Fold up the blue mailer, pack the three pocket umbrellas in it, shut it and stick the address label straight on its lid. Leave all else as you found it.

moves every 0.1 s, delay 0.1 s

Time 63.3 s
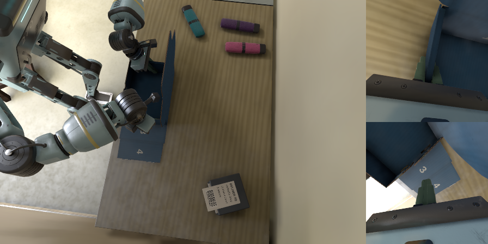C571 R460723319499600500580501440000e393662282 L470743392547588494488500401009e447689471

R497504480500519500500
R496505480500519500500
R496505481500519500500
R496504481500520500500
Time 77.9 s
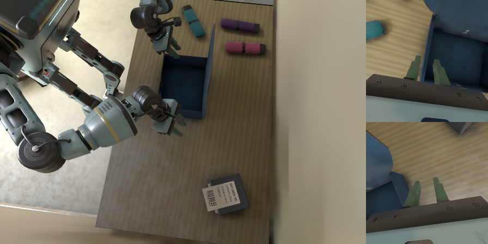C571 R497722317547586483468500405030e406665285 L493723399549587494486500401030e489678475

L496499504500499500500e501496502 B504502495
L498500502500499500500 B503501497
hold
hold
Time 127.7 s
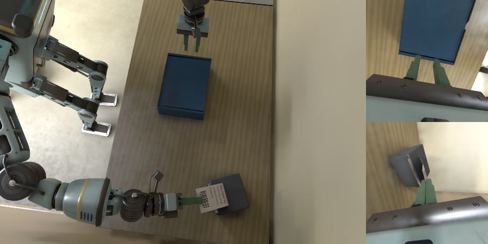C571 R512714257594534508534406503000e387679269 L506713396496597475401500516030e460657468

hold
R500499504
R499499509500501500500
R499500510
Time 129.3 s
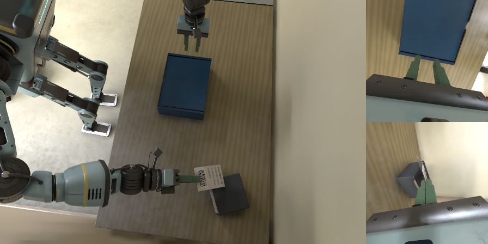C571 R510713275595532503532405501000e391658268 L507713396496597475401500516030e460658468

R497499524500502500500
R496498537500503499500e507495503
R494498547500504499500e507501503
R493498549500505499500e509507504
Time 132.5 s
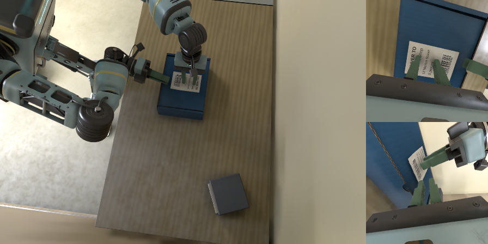C571 R483719361593524471523403491013e431674306 L503725368496597475401500516030e453665438

R501484460500500500540e482480464 L474497505
R504481458500501500532 L479505504
R506480454 L490513501
R504486466500500500500 L497513500
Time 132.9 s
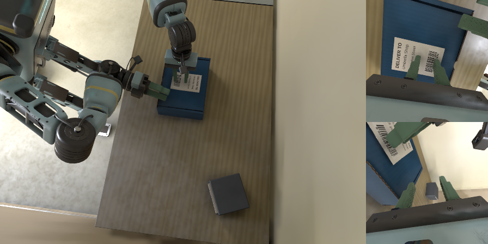C571 R485711343592525471523403491060e421665289 L495727369496597474401500516030e457664447

hold
R501499499 L500498500
L500488501
L500475510
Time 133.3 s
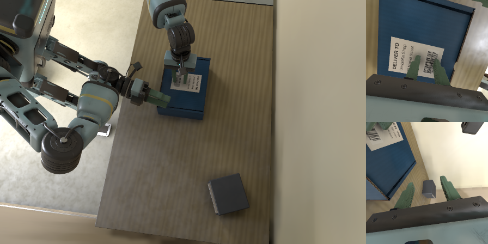C571 R485710339593524471523403491060e419664286 L495725369496597475401500516030e457664448

L501467523500500500530
L502469535
L503476541e505485543
R500501500 L504482544e503487543
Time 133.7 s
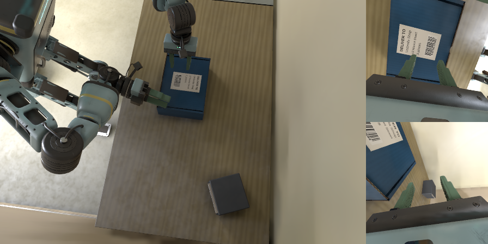C571 R485710339593524471523403491060e419664287 L496712383496597474401501516060e460657463

L504485544500500501500e500492542
L503490530e499495527
L501496512
hold
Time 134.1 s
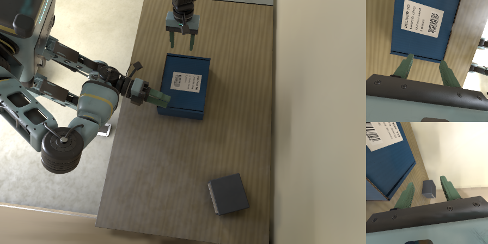C571 R485710339593524471523403491060e419664287 L497708396496596474401500516060e460654475

L500501499
hold
hold
hold
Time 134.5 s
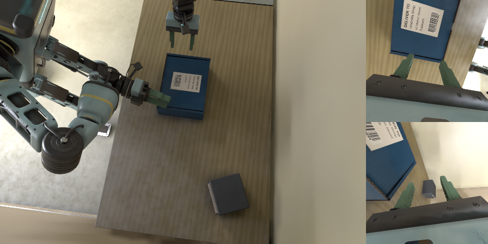C571 R485710339593524471523403491060e419664287 L497708396496597474401500516060e460654475

hold
hold
hold
hold
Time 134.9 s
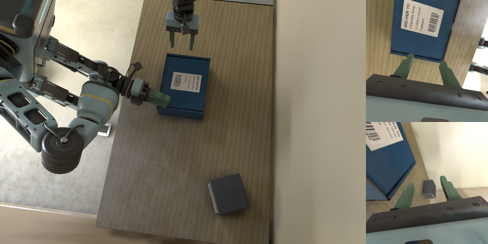C571 R485710339593524471523403491060e419664287 L497708395496597474401500516060e460654475

hold
hold
hold
hold
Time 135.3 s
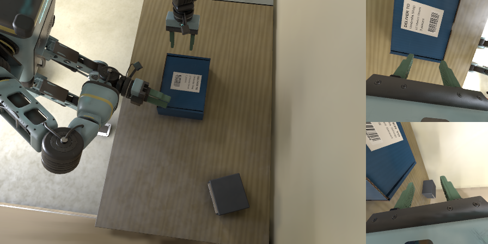C571 R485710339593524471523403491060e419664287 L497708395496597474401500516060e460654475

done
